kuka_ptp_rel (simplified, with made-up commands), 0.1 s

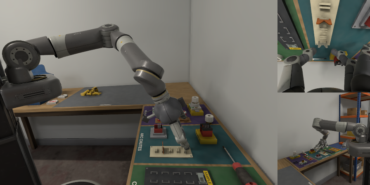R joints 4 79 -68 104 -51 -69 34, 475 -498 64, 33 -26 -91, 67 74 3, 48, tips 0 -36 176, 30 122 159, 0 35 178, -30 123 159. Torso joints 824. Base. Camera 71 -812 414, 54 78 -30, 80 -59 -8

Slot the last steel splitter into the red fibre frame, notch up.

PTP_REL {A1 0.29, A2 0.37, A3 0.38, A4 -0.33, A5 0.33, A6 0.26, A7 -0.29}
GRIP(48.2)
